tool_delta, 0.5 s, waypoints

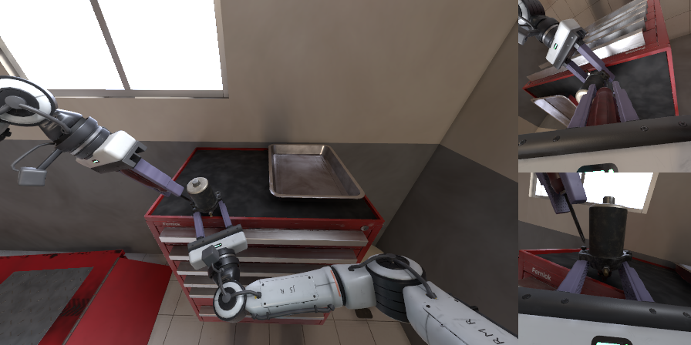R -151 357 376, -38 -15 91, 92 -9 37, 55. L -214 271 328, 45 85 28, -87 34 35, 32. Camera 388, 0 56 83, 100 0 0

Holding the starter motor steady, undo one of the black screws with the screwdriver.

R499501500500500500489 L502503505500500440470
